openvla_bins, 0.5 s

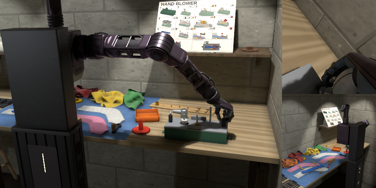R 363 116 1264, 8 94 33, 100 -9 2, 9, tips 12 27 104, 20 48 106, 4 48 105, -8 36 47, -18 35 43. Base. Camera 579, -4 -96 -29

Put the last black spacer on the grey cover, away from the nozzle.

128 130 128 128 128 128 67 127 113 131 130 141 130 127 139 130 128 128 129 128 128 128 128 128 128
